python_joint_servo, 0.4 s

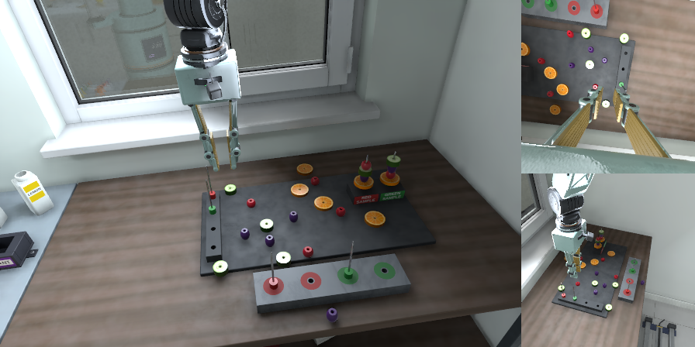R joints 1 40 109 -2 32 -31, 764 -15 197, 0 -2 -100, -53 85 -1, 28. Torso joints 234. Base. Camera 218 -412 659, 69 38 -61, 43 -90 -7
arm.servo_j([0.014, 0.696, 1.894, -0.029, 0.555, -0.549])
arm.gripper.move(0.028)
torso.move(0.234)
base.move(0.000, 0.000, 0.000)

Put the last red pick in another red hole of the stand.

arm.servo_j([-0.069, 0.731, 1.855, 0.002, 0.554, -0.494])
